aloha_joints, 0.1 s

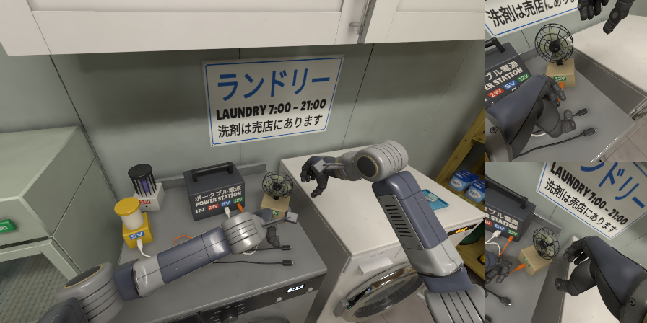R joints 48 58 -48 99 47 -84 18, 572 -240 1053, 15 13 -98, 98 11 16, 44, tips 15 17 124, 21 76 125, 4 76 125, -12 77 122, -27 79 109. L joints 7 55 -75 89 24 -66 83, 502 -139 926, 0 -45 -89, -100 5 -3, 11, tips 17 -28 106, 18 -65 107, 6 -44 74, -10 -40 66, -21 -39 60. Torso joints 584. Base. Camera 122 -8 1463, 82 -6 -57, -8 -100 0
[0.125, 0.966, -1.312, 1.555, 0.413, -1.159, 1.442, 0.11, 0.017, -0.028, 0.106, 0.018, -0.065, 0.107, 0.006, -0.044, 0.074, -0.010, -0.040, 0.066, -0.021, -0.039, 0.060, 0.837, 1.015, -0.836, 1.725, 0.819, -1.462, 0.308, 0.46, 0.015, 0.017, 0.124, 0.021, 0.076, 0.125, 0.004, 0.076, 0.125, -0.012, 0.077, 0.122, -0.027, 0.079, 0.109, 0.584, 0.000, 0.000, 0.000]

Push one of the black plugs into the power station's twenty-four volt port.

[0.129, 0.875, -1.357, 1.588, 0.338, -1.102, 1.508, 0.12, 0.017, -0.027, 0.107, 0.017, -0.066, 0.108, 0.006, -0.043, 0.075, -0.010, -0.040, 0.066, -0.021, -0.039, 0.060, 0.786, 1.127, -0.838, 1.545, 0.870, -1.411, 0.128, 0.46, 0.015, 0.017, 0.124, 0.021, 0.076, 0.125, 0.004, 0.076, 0.125, -0.012, 0.077, 0.122, -0.027, 0.079, 0.109, 0.583, 0.000, 0.000, 0.000]
